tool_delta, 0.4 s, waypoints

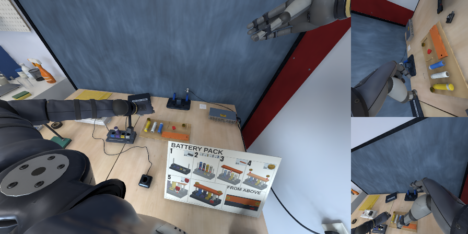R 211 69 386, -78 57 24, 29 0 96, 96, tips 15 -12 123, 21 106 124, 4 106 125, -13 107 122, -28 104 102. L -171 502 519, -18 80 58, -95 1 -31, 22, tips 15 -21 124, 15 -73 126, 6 -44 74, -10 -40 66, -22 -39 60. Base. Head 29 46. Camera 680, 0 72 70, 100 0 0

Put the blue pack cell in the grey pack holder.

R500500500 L555437567529505543501t499499500i500500500m499500500l501500499 B500500500
